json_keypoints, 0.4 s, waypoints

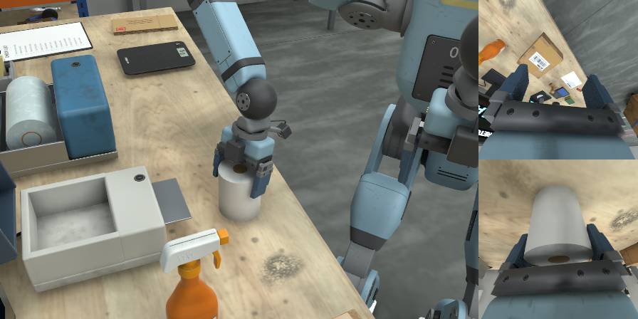R 437 -410 81, 25 -7 -96, 25 97 0, 88. L 609 -55 351, 0 0 -100, 0 100 0, 94. Camera 1124 -102 737, -71 -32 -63, -42 91 2
{"right": {"points": [406.1, -401.8, 196.4, 423.0, -462.1, 80.7, 450.3, -357.9, 80.5]}, "left": {"points": [608.8, -55.2, 471.4, 608.7, 1.8, 351.4, 608.8, -112.2, 351.4]}}

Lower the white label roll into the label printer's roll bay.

{"right": {"points": [422.0, -415.2, 295.1, 438.0, -467.9, 179.2, 465.7, -381.2, 179.3]}, "left": {"points": [608.3, -54.9, 471.8, 608.2, 2.1, 351.8, 608.3, -111.9, 351.8]}}
